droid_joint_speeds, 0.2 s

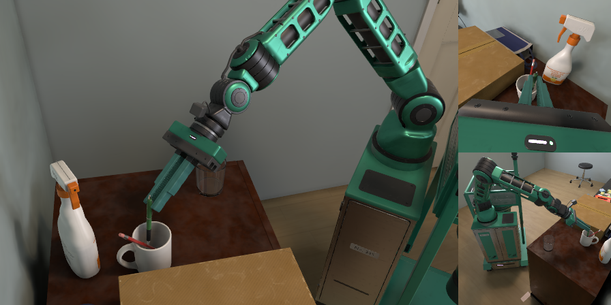R joints -24 38 45 96 4 2 150, 668 662 159, 19 80 -57, 97 -23 0, 11. Camera 276 1173 801, 33 -71 -62, -89 -46 6

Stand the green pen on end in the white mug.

[-0.04, 0.15, -0.05, 0.06, -0.01, -0.19, -0.08, 1.00]
